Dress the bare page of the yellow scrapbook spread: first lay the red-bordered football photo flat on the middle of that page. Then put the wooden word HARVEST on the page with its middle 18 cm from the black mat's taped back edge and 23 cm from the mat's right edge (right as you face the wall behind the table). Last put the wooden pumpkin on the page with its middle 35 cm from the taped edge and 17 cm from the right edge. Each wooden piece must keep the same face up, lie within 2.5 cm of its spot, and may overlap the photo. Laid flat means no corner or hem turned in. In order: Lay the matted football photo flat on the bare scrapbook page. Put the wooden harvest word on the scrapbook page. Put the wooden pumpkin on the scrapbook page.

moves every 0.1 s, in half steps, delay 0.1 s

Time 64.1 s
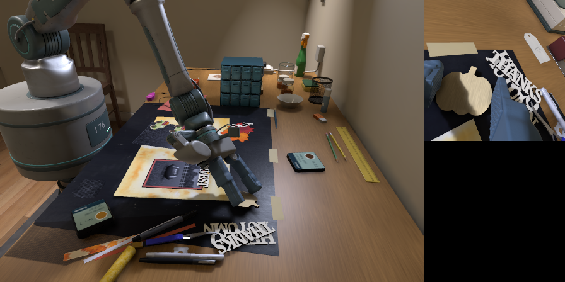C531 R515608362547559434434475430062e443488427

R480512476495500505490
R477510473495502505500
R472512470
R474512469495502505503
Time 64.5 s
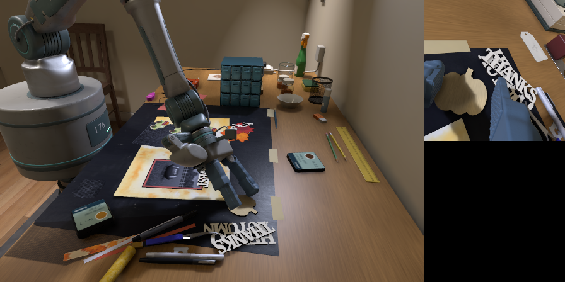C531 R512608358547559434433475430052e442488424

R499500502500500500500
hold
hold
R498502500
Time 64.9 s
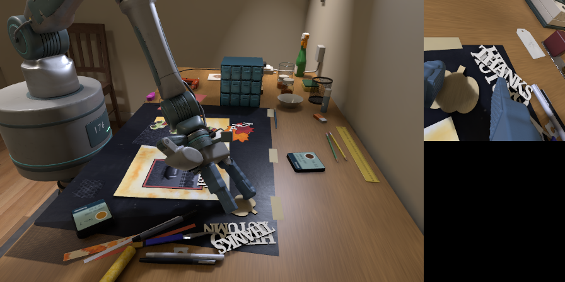C531 R512608357547560435433476430061e441488424

hold
hold
R496502499503500497500
R494500493510500491500
R492500485517500484500
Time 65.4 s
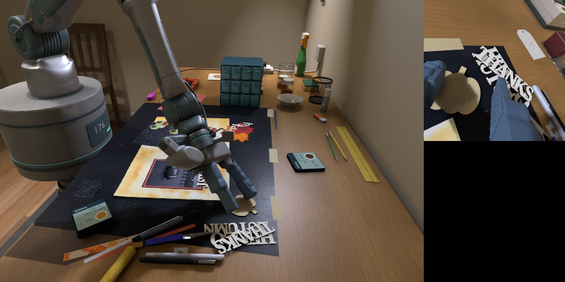C531 R512608356548560436433478429061e440487423

R493504479520500481500
R494508483517502485500
R496506491508502492500
hold
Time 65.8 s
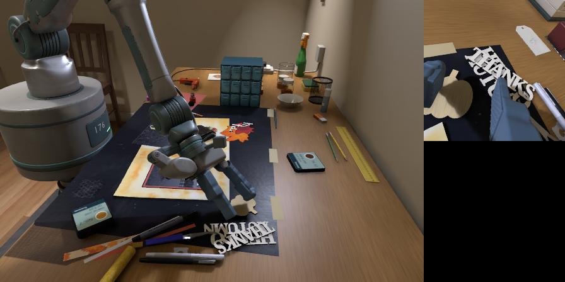C531 R511609353554562443431494428061e437488418

R499500502
hold
hold
R497500497503514497500
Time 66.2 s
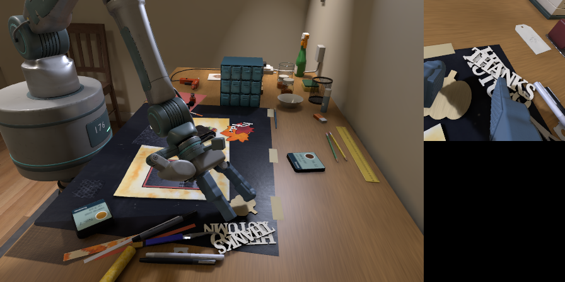C531 R511609352554562443431495428061e437488418

R494502493506528492500
R495506495508532490500
R493508496506528492500
R495508497503518495500
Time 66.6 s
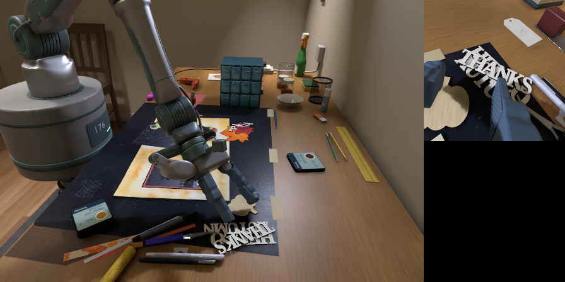C531 R510610351546562436418503443061e440489420

R496510501
R496508501
R498506500
hold
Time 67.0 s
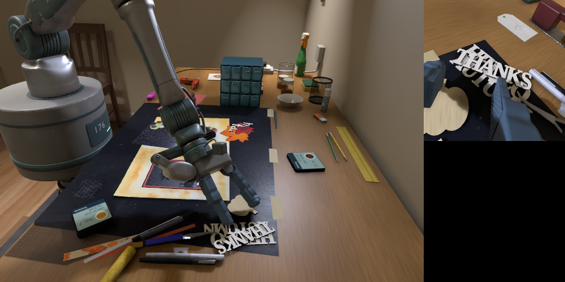C531 R510611351544561435416503446061e441490421

hold
R496494507499502504500
R490484517496504509500
R483478539491510513500
R474484560490518517500
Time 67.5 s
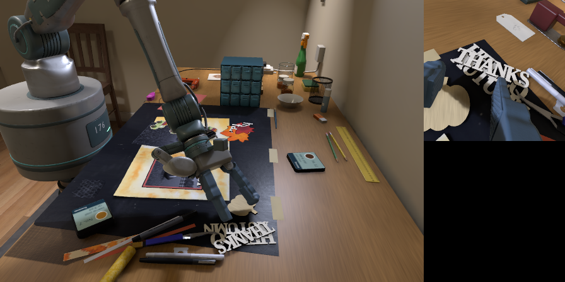C531 R508609354539562432414498449061e441488425

R469494574490522519500
R468502570492522518500
R479508547491518515500
R489510521495512512500
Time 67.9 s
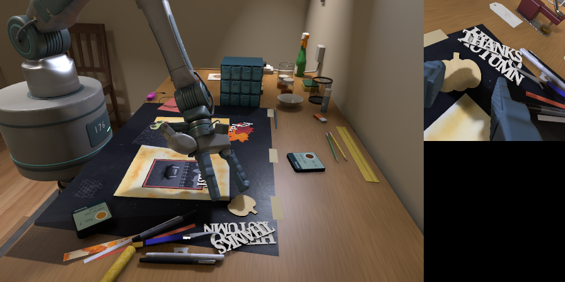C531 R502608367521561424409484462061e446487436

R495512505497508511500
R500506498498504509500
R500504494497500505500
R501502485
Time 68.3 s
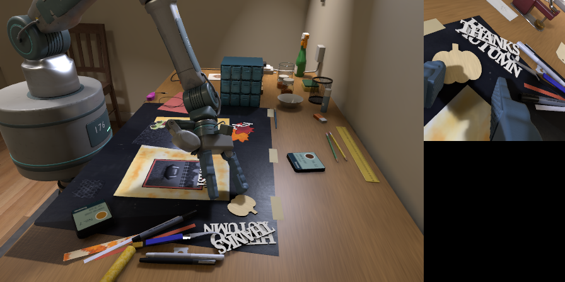C531 R502609367516560422409478465061e448489437

R499504480
R501504477
R500504482
R501502485
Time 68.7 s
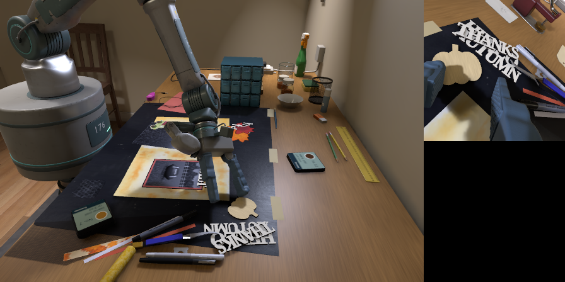C531 R503609364516561422409479464061e448489434

R499498494
R499494496498504500514
R502488500499510496500
R507484496502516491521
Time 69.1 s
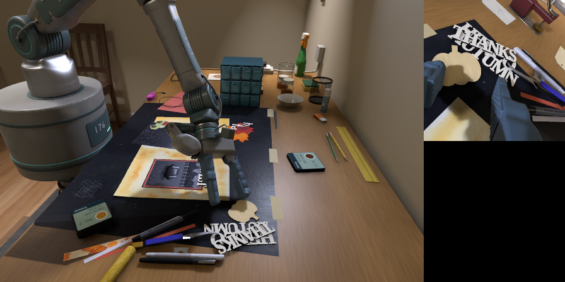C531 R503608362514560422408479467069e448489434

R516488488503522489500
R522498480503526487500
R521508485503526487500
R514508490501522489500
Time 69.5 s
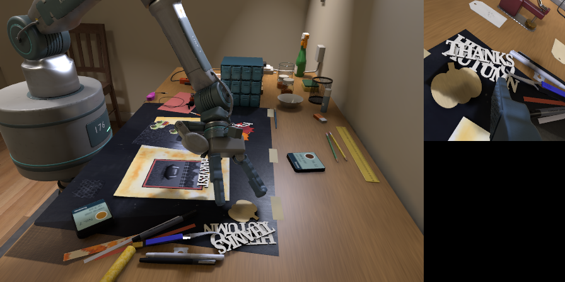C531 R507607359506561421402488483082e450493434

R505506497500512494500
hold
hold
hold
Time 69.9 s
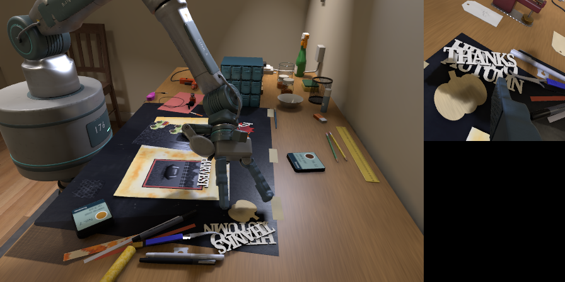C531 R508608358503562421401491488082e451495434

R500508500500500500497
R500518498499500502493
R500520500
R502514501500500502491
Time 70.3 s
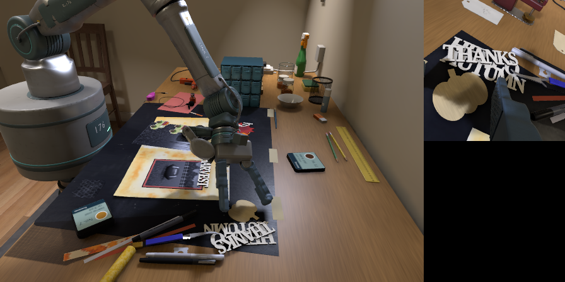C531 R508611358503561421401489489075e452498433

R503508503500500500500
hold
R499506502
hold
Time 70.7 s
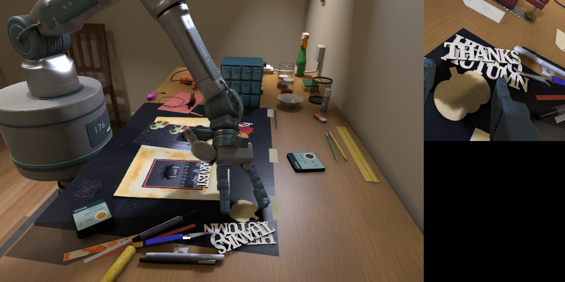C531 R509611358503561421401490489071e452498433

hold
R499506502500500502492
hold
hold
hold
